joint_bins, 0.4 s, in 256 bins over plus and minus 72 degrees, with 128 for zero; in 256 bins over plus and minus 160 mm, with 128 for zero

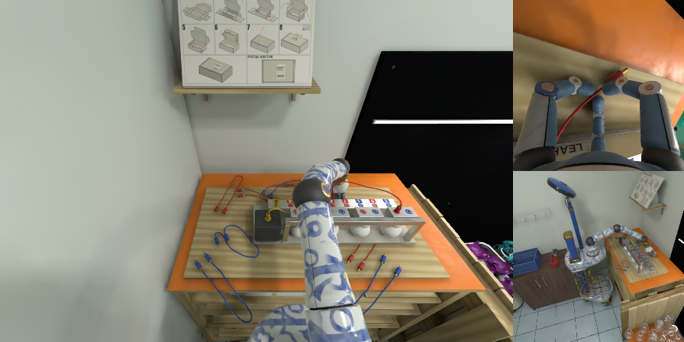R joints -7 72 -50 62 53 41 60, 722 -239 878, 33 -28 -90, -23 -95 21, 14, tips 0 -15 132, 13 8 133, -13 7 132. Torso joints 571. Base. Head 0 40. Camera 25 151 1605, 76 0 -64, 0 -100 0

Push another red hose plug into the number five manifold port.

128 128 128 128 128 128 128 2 128 133 126 123 125 125 133 125 125 128 128 128 128 128 128
